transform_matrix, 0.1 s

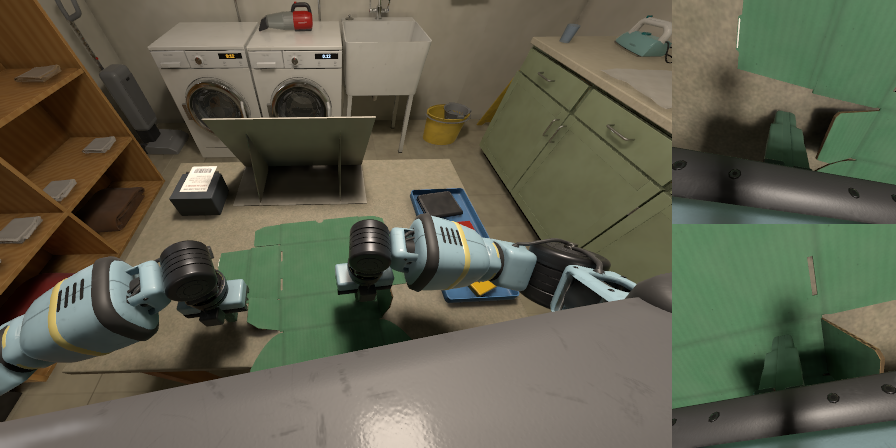R 368 -109 15, 0 1 -100, -5 -100 -1, 0. L 370 180 23, 0 1 -100, -4 -100 -1, 0. Base. Head -10 52. Camera 150 -13 576, 61 -11 -78, -18 -98 0
right matrix: 0.999 -0.053 -0.002 0.368 -0.053 -0.999 0.006 -0.109 -0.003 -0.006 -1.000 0.015; gripper: 0.000
left matrix: 0.999 -0.045 -0.002 0.370 -0.045 -0.999 0.011 0.180 -0.003 -0.011 -1.000 0.023; gripper: 0.000
base: 0.000 0.000 0.000
head: -0.178 0.900

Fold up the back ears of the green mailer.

right matrix: 0.999 -0.052 -0.003 0.367 -0.052 -0.999 0.007 -0.109 -0.004 -0.007 -1.000 0.010
left matrix: 0.999 -0.045 -0.009 0.369 -0.045 -0.996 -0.076 0.165 -0.006 0.076 -0.997 0.012
head: -0.176 0.899
